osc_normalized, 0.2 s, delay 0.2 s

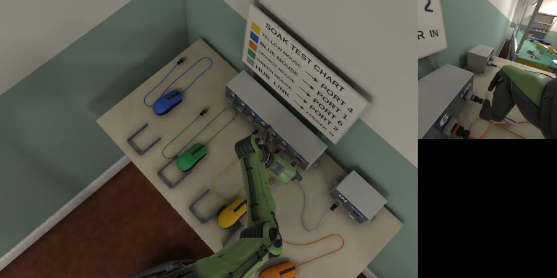R 333 -603 62, 12 -38 -92, -90 -42 6, 13, tips 17 27 106, 17 67 108, 7 43 74, -10 40 66. Base. Camera 65 -237 1376, 33 -11 -94, -34 -94 -1

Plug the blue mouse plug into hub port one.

[-0.071, -0.013, 0.010, 0.014, 0.102, 0.184, 0.73, 0.000, 0.000, 0.000, 0.000, 0.000, 0.000, 0.000, 0.000, 0.000, 0.000, 0.000, 0.000, 0.000, 0.000, 0.000]
